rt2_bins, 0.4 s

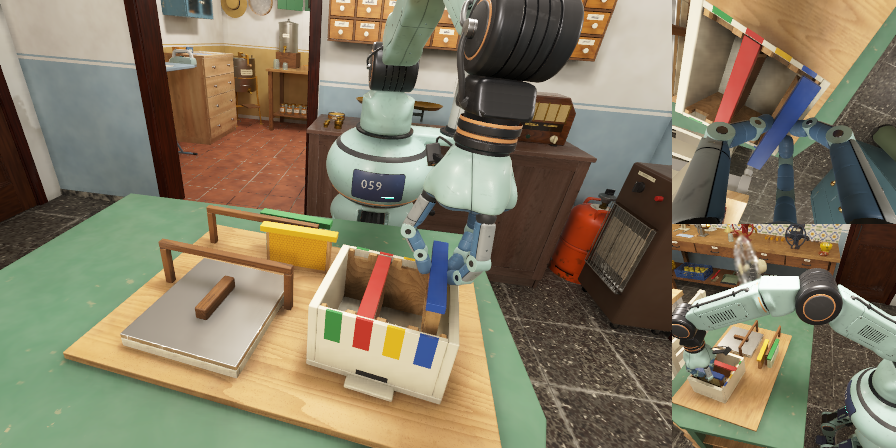R 649 84 153, 2 -4 -100, 16 99 -4, 17, tips 0 -22 146, 10 9 144, -11 9 143. Base. Camera 1016 -17 391, -88 -9 -47, -14 99 7

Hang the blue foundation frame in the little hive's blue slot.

0 128 128 108 131 128 128 251 128 128 128 127 130 128 129 129 127 128 128 128
